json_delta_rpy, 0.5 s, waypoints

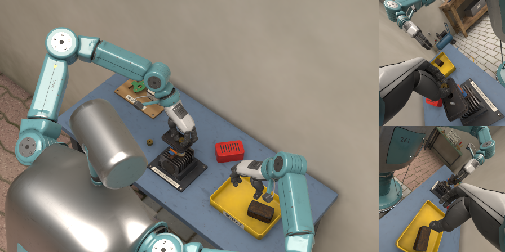R 438 -227 182, 0 1 -100, -1 100 1, 53, tips 15 13 125, 21 81 125, 4 80 126. L 453 31 167, 0 0 -100, -3 100 0, 12, tips 16 -31 124, 21 -57 125, 3 -59 126. Base. Camera -411 -739 1680, 47 41 -78, 66 -75 1

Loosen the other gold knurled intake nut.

{"right": {"position": {"x": 0.1, "y": -0.4, "z": 0.4}, "thumb": {"thumb_x": 0.1, "thumb_y": -0.2, "thumb_z": 0.0}, "index": {"index_x": 0.0, "index_y": 0.2, "index_z": 0.0}, "middle": {"middle_x": 0.0, "middle_y": 0.1, "middle_z": 0.0}}, "left": {"position": {"x": 2.5, "y": 0.2, "z": 1.2}, "rotation": {"roll": -0.3, "pitch": -0.2, "yaw": 42.5}, "grip": 0.00, "thumb": {"thumb_x": 0.2, "thumb_y": -18.2, "thumb_z": -6.1}, "index": {"index_x": -1.1, "index_y": 9.5, "index_z": -3.1}, "middle": {"middle_x": 0.9, "middle_y": 9.6, "middle_z": -4.0}}, "base": {"forward": 0.0, "left": 0.2, "turn_left": 0.0}}
